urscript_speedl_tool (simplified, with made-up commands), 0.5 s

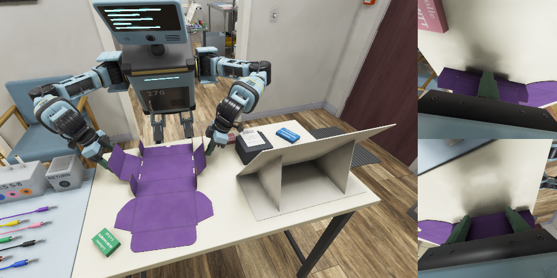R -376 560 571, 42 91 5, -14 1 99, 78. L -15 563 620, -40 92 -5, 13 0 -99, 0. Base. Camera 618, -2 62 78, 100 2 0

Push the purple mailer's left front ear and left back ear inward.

right: speedl(in_tool([-0.071, 0.003, -0.161, 0.00, -0.04, 0.00]), a=5)
right: rq_move(75)
left: speedl(in_tool([0.017, -0.110, -0.039, -0.01, 0.15, 0.00]), a=5)
left: rq_move(254)
set_base([0.000, 0.000, 0.000])
